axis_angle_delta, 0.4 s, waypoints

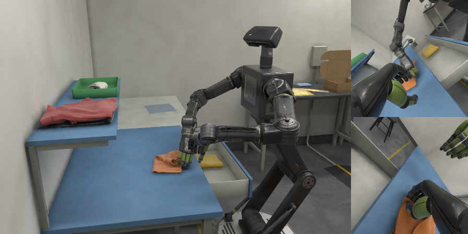R 470 103 836, 23 -5 -97, 2 100 -5, 1, tips 17 46 118, 21 62 124, 4 62 123, -13 65 122, -28 67 109. L 443 289 967, 14 -24 -96, 7 97 -24, 46, tips 15 -16 124, 21 -78 125, 4 -77 126, -13 -78 121, -28 -80 110. Base. Camera 725 1529 1574, -13 -94 -31, -99 15 -1

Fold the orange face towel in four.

right position: 0.0 -0.4 0.0; rotation: -0.99 0.16 -0.02 1.0; gripper: 0.0; thumb: 0.1 0.8 -0.2; index: -0.1 -1.2 -0.3; middle: 0.0 -0.5 0.0; ring: 0.0 -0.7 0.0; little: 0.0 -0.6 0.0
left position: 0.0 0.0 0.0; thumb: 0.0 0.0 0.0; index: 0.0 0.1 0.0; middle: 0.0 0.0 0.0; ring: 0.0 0.1 0.0; little: 0.0 0.1 0.0
base: 0.0 0.0 0.0
